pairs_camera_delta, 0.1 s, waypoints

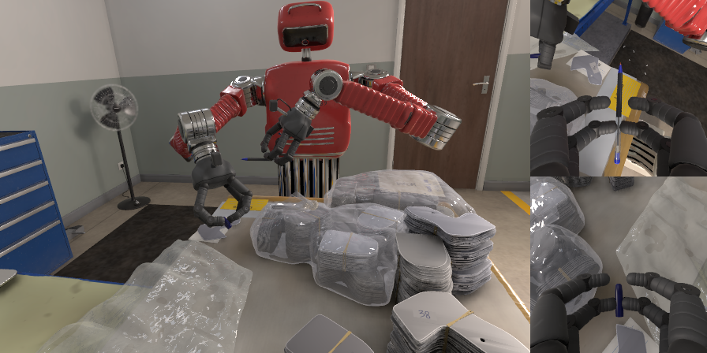R -76 101 669, 34 92 -21, -89 24 -38, 20, tips 18 -18 131, 18 18 130, -18 11 130, -18 -10 130. L 10 -48 843, -58 76 30, -18 -48 86, 21, tips 18 19 131, 18 -18 131, -18 -9 130, -18 10 130. Camera 382, -6 -94 -33

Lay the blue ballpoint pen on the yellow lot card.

R: position x=+6 y=+42 z=+16 rotation rx=-0.2 ry=-3.8 rz=+1.6 grip=+1 thumb thumb_x=+0 thumb_y=+0 thumb_z=+1 index index_x=+0 index_y=+1 index_z=+1 middle middle_x=+0 middle_y=-10 middle_z=-5 ring ring_x=+0 ring_y=+9 ring_z=-5 | L: position x=-5 y=+8 z=+16 rotation rx=-6.2 ry=+13.4 rz=-0.3 grip=+1 thumb thumb_x=+0 thumb_y=+0 thumb_z=+0 index index_x=+0 index_y=+0 index_z=+0 middle middle_x=+0 middle_y=+9 middle_z=-5 ring ring_x=+0 ring_y=-9 ring_z=-5
